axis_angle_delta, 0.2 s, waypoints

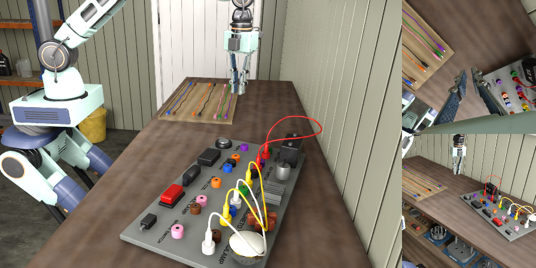R 644 -3 164, 0 0 -100, 85 -52 0, 16. Base. Camera 614 -1035 446, -8 91 -40, 100 9 0

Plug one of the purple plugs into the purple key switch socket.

position: -1.8 8.9 -1.2; rotation: -0.71 0.34 0.62 22.0
base: 0.0 0.0 0.0
